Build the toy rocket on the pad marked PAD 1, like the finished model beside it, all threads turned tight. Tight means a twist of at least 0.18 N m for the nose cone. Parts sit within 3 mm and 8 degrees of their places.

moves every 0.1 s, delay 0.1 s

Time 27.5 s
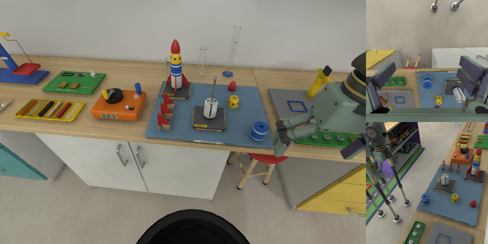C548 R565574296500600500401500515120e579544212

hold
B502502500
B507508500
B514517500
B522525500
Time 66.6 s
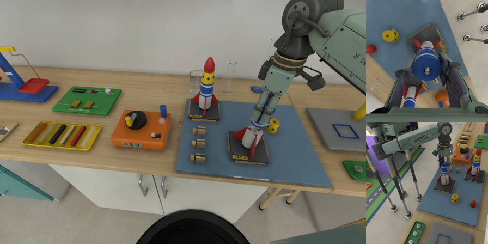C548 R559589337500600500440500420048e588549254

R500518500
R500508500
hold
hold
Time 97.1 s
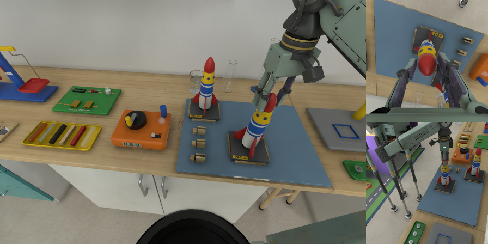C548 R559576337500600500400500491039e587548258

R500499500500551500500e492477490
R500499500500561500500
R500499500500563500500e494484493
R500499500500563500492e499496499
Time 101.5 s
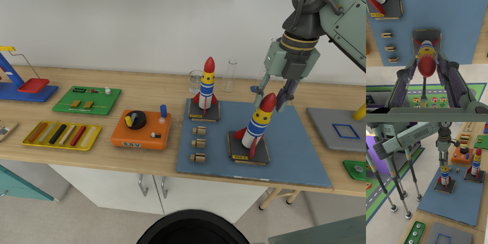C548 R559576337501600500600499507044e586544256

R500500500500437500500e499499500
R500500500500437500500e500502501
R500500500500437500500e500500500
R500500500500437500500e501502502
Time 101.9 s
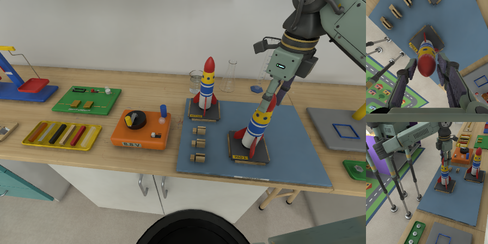C548 R559576337500600500556500583044e586544256

R500500500499437500500e500500500
R500500500499438500500e499497499
R500500500500437500500e500500500
R500500500500436500500e500499499
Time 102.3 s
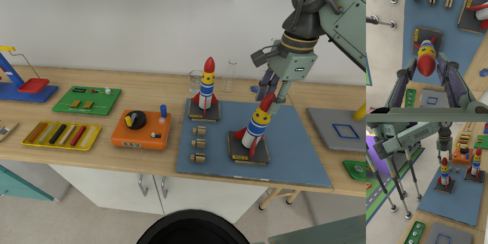C548 R559576337500600500471500596044e586544256

R500501500500437500500e501503501
R500500500500438500500e500500500
R500500500500437500500e500500500
R500500500500436500500e501503501
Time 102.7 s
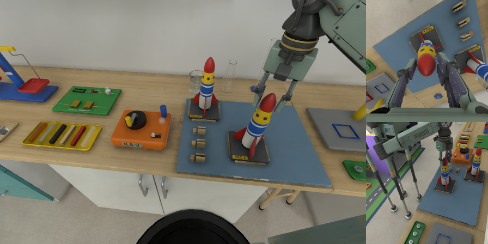C548 R559576337500600500407500538044e586545256

R500500500500440500500
R500500500500461500500
hold
hold
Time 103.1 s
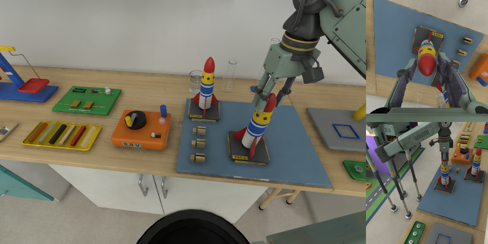C548 R559576337500600500402500482044e588548258

R500500500499500500500
hold
R500500500500500500500
R500500500500501500485
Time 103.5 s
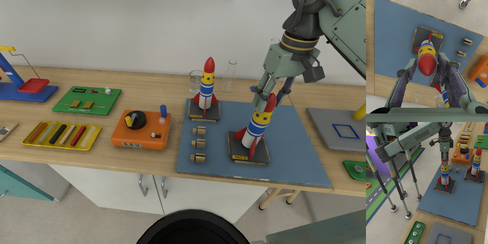C548 R559576337500600500402500482044e588548258

R500500500500506500500
R500500500500514500500e498492496
R500500500500532500500
R500500500500551499500
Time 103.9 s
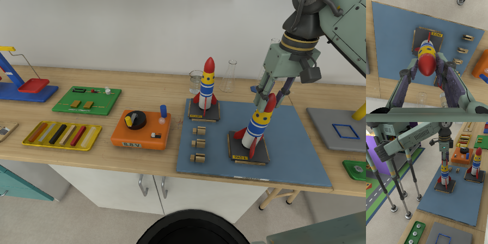C548 R559576337500600500400500505037e587546257

R500500500500560500500
R500500500500564500490e494486493
R500500500500564500500e498495497
R499500500500563500500e499498499
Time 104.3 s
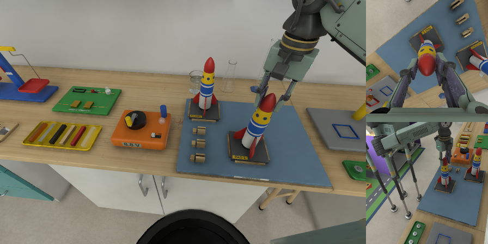C548 R560576337500600500440500580036e584540254

R499500500500563500500e500500501
R499500501500563499500e500501500
R499500501500563499500e500499500
R499500501500563500500e501501501
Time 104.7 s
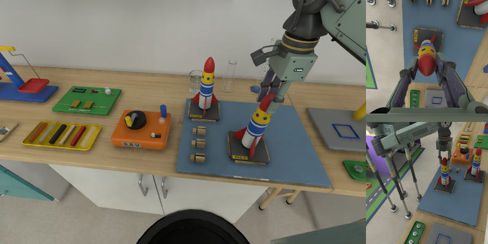C548 R559576337501600500524500597036e584539254

R499500501501563500500e500500500
R500500501501564500500e500501500
R500500502501562500500e501502501
R500500502501564500500e500500500
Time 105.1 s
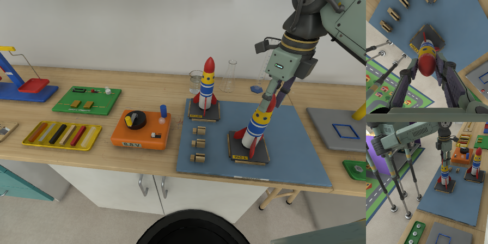C548 R559576337500600499591500542036e585540254

R500500502501562499500e499499500
R500500502501564499500e500501500
R500500502501563499500e500500500
R501500502500562499500e500499500
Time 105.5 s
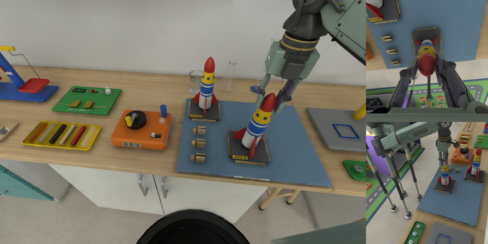C548 R559576337500600500590500456036e585540254

R501500501500563499500e500499500
R501500501500562499500e499498500
R501500501500563499500e500500501
R501500501500564499500e499499501
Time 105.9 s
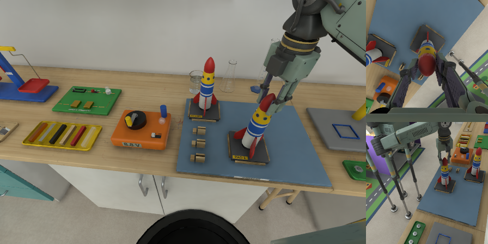C548 R559576337500600500522500402036e585540254

R501500501500564499500e499498501
R501500501500564500500e499497500
R501500501500563500500e500500501
R501500500500559500500e501503502
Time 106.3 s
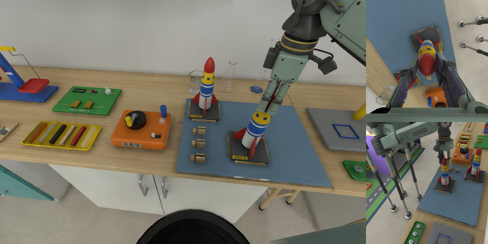C548 R559576337500600500437500422036e584539253

R501500500500538500500
R501500500500516500500
hold
hold
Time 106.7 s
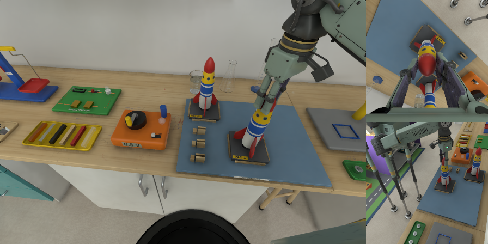C548 R559576337500600500415500448036e584539253

R500500500500494500510
R500500500500486500508e504510505
R500500500500467500500e504510505
R500500500499449500500e502506505
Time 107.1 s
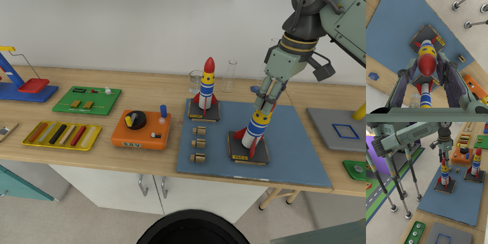C548 R559576337500600500428500430044e585542255

R500500500499440500500
R500500500500439500500e503508503
R500501500500438500500e502506502
R500500500500438500500e500499499
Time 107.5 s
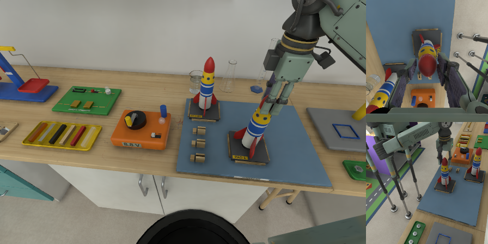C548 R559576337500600500507500400044e586545256

R500500500500439500500e500499500
R500500500500439500500e500499500
R500500500500439500500e499497498
R500500500500439500500e499499500
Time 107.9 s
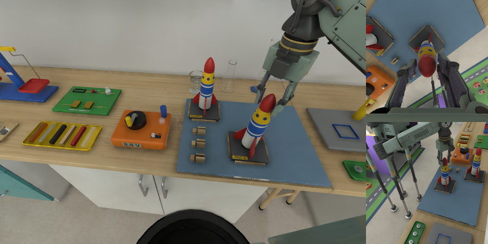C548 R559576337500600500581500442044e586544256

R500499500500439500500e500500500
R500500500500438500500e500500500
R500500500500439500500e501502501
R500500500500439500500e500500500
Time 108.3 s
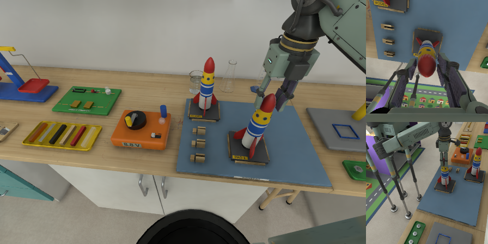C548 R559576337501600500597499524044e586545256

R500500500500438500500e500501501
R500500500500442500500e499498499
R500500500500463500500
hold
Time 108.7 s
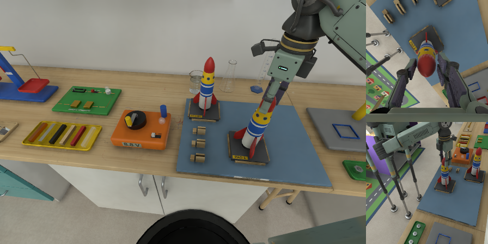C548 R559576337500600500554500584044e586544256

R500500500500497500500
hold
hold
R500500500500506500485
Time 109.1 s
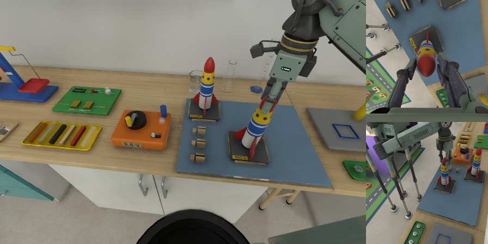C548 R559576337500600500552500585044e586545256

R500500500500515500500
R500500500500532500500e494484493
R500500500500549500500e495486494
R501500501500559500500e497492497
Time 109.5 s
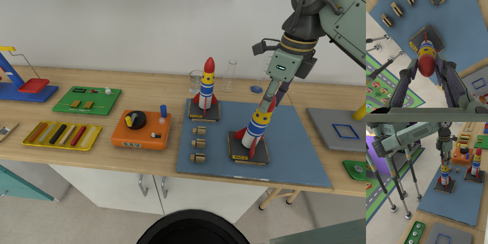C548 R559576337500600500583500556037e585540254

R501500501500560500500e499499500
R501500500500561500491e499498499
R500500500500561500500e499498499
R500500500500560500500e501502501
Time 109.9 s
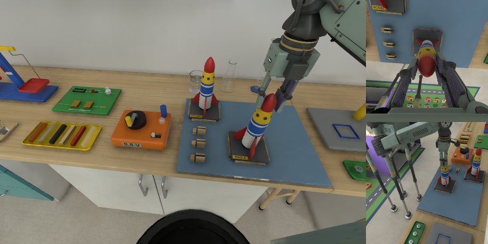C548 R559576337500600500597500475036e584539254

R500500500500561500500e500500499
R500500500500561500500e500500500
R500500500500560499500e500500500
R500500500500561499500e500499500
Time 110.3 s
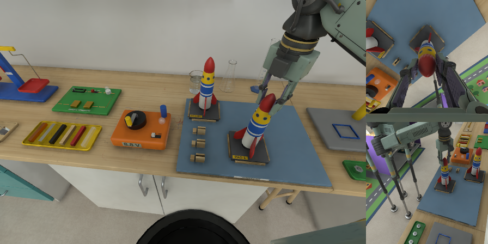C548 R559576337500600500544500410037e585540254

R500500501500561500500e500500500
R500500501501561500500e499498499
R500500500500561500500e500500499
R500500501500562500500e500499499
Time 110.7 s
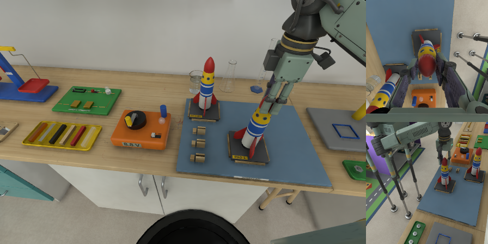C548 R559576337500600500462500407037e584539254

R500500501500560500500e500500499
R500500501500545500500
R500500501501526500500e501502500
R500500501501512500500
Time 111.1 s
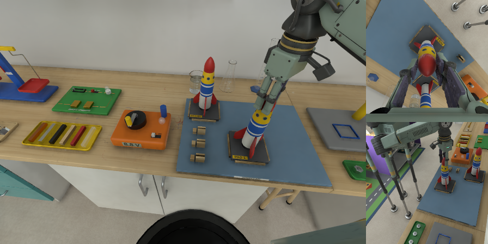C548 R559576337500600500416500446037e584539254

hold
hold
R500500501500501500520
hold
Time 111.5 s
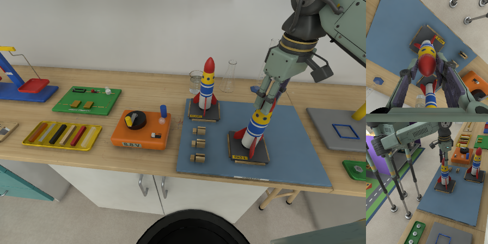C548 R559576337500600500414500450037e585540254

hold
hold
hold
hold
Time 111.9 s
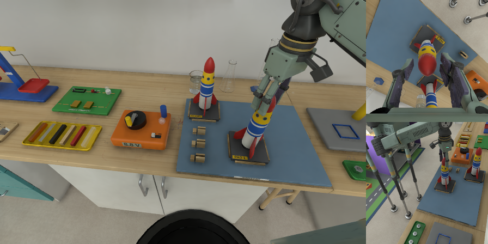C548 R559576337500600500413500450056e585540254

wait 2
R500489500
R500476499500499500500e497494504
R497466498500494500500e497496508
R492464495500489500500e496494509
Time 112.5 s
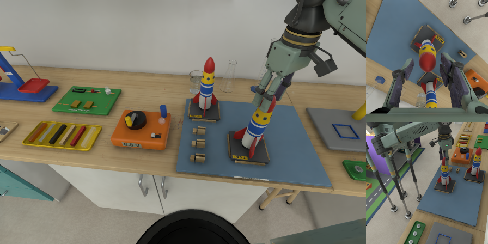C548 R559570337500600500414500449056e584538255

R477465488500483500500e497497510
R463469481500480500500e497496508
R457478478500479500500e496495506
R459485479499482500500e496493504
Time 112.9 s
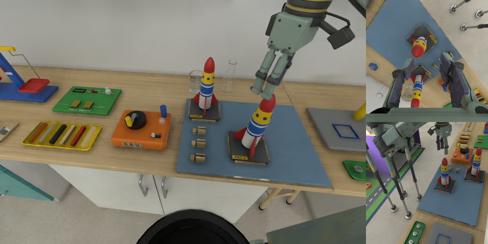C548 R548556331500600501429501430056e582536258

R468491483499487500500e497495504
R478495488499491500500
R488498493
R496500498
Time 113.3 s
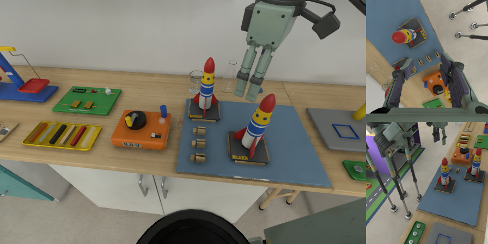C548 R536553325501600500442501418056e581534259

hold
hold
hold
hold
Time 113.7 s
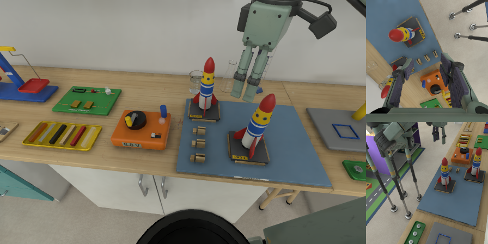C548 R536553325501600500442500418056e581534259

hold
hold
hold
hold
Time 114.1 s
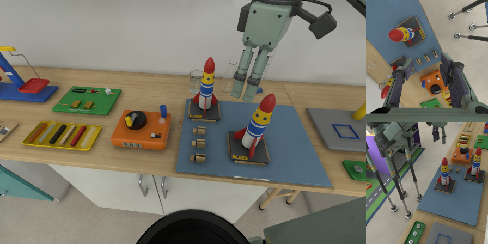C548 R536553325500600500442500418056e581534259

hold
hold
hold
hold
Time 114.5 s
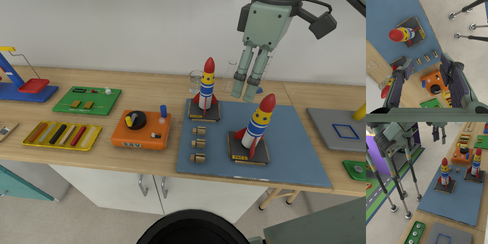C548 R536553325500600500442500418056e581534259

done
